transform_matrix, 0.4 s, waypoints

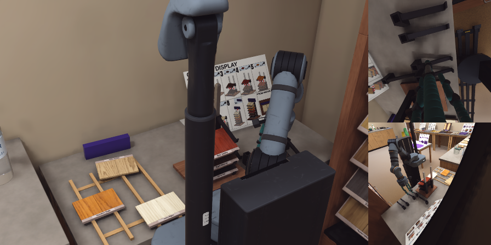R 402 -434 87, 24 1 -97, -85 -49 -21, 50. Base. Camera -566 495 1037, 73 -43 -53, -51 -86 0
matrix: 0.474 -0.848 0.238 0.402 -0.874 -0.486 0.013 -0.434 0.105 -0.214 -0.971 0.087; gripper: 0.050
base: 0.000 0.000 0.000

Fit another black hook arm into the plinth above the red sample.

matrix: 0.472 -0.846 0.247 0.412 -0.873 -0.487 -0.001 -0.438 0.121 -0.216 -0.969 0.035
